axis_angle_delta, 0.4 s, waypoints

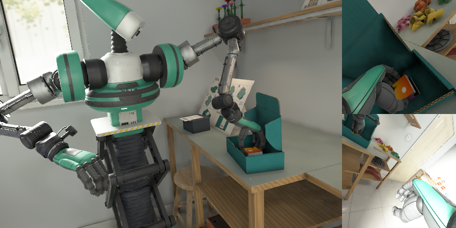R 433 -198 94, 22 22 -95, 65 69 31, 20, tips 15 29 124, 21 64 125, 4 64 125, -13 65 122, -27 67 110. L 375 381 47, -4 1 -100, -33 -94 0, 51, tips 15 -14 124, 21 -80 126, 4 -80 125, -13 -79 122, -28 -76 109. Base. Camera 1078 -242 422, -90 38 -23, 41 91 -9

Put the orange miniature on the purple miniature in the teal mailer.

right position: 0.0 0.1 -0.1; rotation: -0.54 0.31 -0.78 0.4; gripper: 1.9; thumb: 0.0 0.0 0.0; index: 0.0 -0.1 0.0; middle: 0.0 0.0 0.0; ring: 0.0 0.0 0.0; little: 0.0 0.0 0.0
left position: 0.0 0.0 -1.8; rotation: -0.09 -1.00 -0.02 0.2; gripper: 3.7; thumb: 0.0 -1.8 -0.3; index: 0.0 1.1 -0.1; middle: 0.0 0.6 -0.1; ring: 0.0 0.2 0.0; little: 0.0 0.0 0.0
base: 0.0 0.0 0.0
